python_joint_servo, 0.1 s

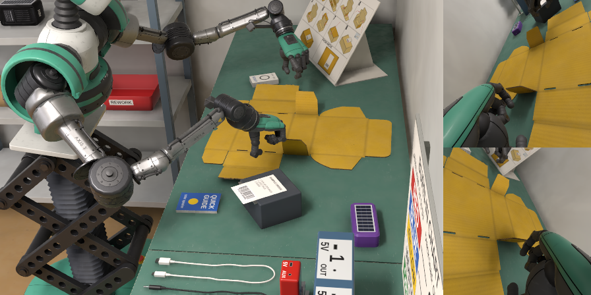R joints 57 38 -48 100 60 -61 -6, 576 -77 76, 12 6 -99, 64 76 12, 30, tips 16 16 107, 16 78 108, 7 43 74, -10 40 65, -22 39 59. L joints 58 35 -9 57 73 -89 -68, 622 351 76, 8 -10 -99, -47 87 -12, 30, tips 16 -16 107, 16 -78 107, 6 -44 74, -10 -40 66, -21 -39 59. Torso joints 202. Base. Camera 708 -1508 982, -15 84 -53, 99 13 -8
right.servo_j([0.998, 0.670, -0.838, 1.742, 1.046, -1.068, -0.100])
right.gripper.move(0.030)
right.move_thumb(0.016, 0.016, 0.107)
right.move_index(0.016, 0.078, 0.108)
right.move_middle(0.007, 0.043, 0.074)
right.move_ring(-0.010, 0.040, 0.065)
right.move_little(-0.022, 0.039, 0.059)
left.servo_j([1.008, 0.615, -0.162, 1.000, 1.271, -1.554, -1.195])
left.gripper.move(0.030)
left.move_thumb(0.016, -0.016, 0.107)
left.move_index(0.016, -0.078, 0.107)
left.move_middle(0.006, -0.044, 0.074)
left.move_ring(-0.010, -0.040, 0.066)
left.move_little(-0.021, -0.039, 0.059)
torso.move(0.202)
base.move(0.000, 0.000, 0.000)

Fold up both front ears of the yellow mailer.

right.servo_j([0.875, 0.800, -0.789, 1.843, 1.111, -0.995, -0.115])
right.move_thumb(0.015, 0.016, 0.107)
right.move_ring(-0.010, 0.040, 0.066)
right.move_little(-0.021, 0.039, 0.059)
left.servo_j([0.960, 0.664, -0.111, 0.951, 1.319, -1.577, -1.271])
left.move_thumb(0.015, -0.015, 0.107)
left.move_index(0.016, -0.079, 0.108)
left.move_middle(0.006, -0.044, 0.073)
